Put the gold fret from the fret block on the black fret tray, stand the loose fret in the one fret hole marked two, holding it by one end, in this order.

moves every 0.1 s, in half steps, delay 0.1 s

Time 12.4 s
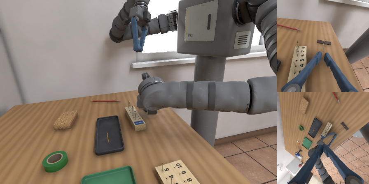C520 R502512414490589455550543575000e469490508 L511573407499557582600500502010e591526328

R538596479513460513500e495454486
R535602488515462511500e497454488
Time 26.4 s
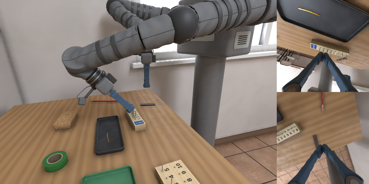C520 R510557437500600505499495600000e471454497 L492563386562577517464509593001e532490366

L500508500
hold
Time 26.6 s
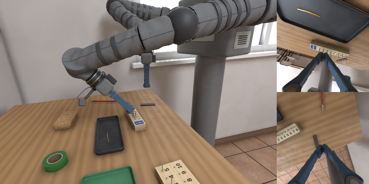C520 R510557437500600505499495600000e471454497 L492564386562577517464509593001e532490367

hold
hold
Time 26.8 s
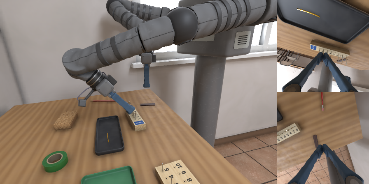C520 R510557437500600505499495600000e471454497 L492565386562577517464509593001e532491367

R500500500500500500530 L500500500500500500503
hold
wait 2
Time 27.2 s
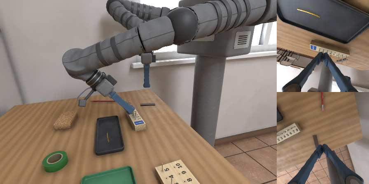C520 R510557437500600505499495600002e471454497 L492565386562577517464509593001e532491367

hold
hold
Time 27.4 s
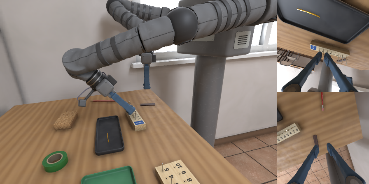C520 R510557437500600505499495600030e471454497 L492565386562577517464509593008e532491367

L500498500
L500494500
L500486500
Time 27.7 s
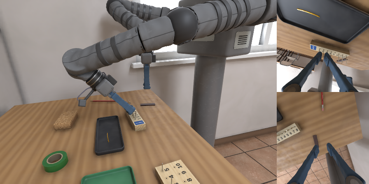C520 R510557437500600505499495600030e471454497 L492564386562577517464509593008e532491367

L500474500
L500462500
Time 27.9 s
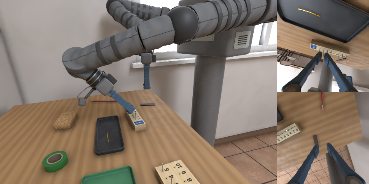C520 R510557437500600505499495600030e471454497 L492563386562577517464509593008e532490367

L496450500
L494438500
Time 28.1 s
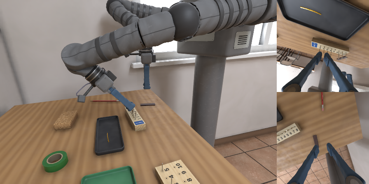C520 R510557437500600505499495600030e471454497 L492560385562577517464509593008e532488365

L486420495
L478404492
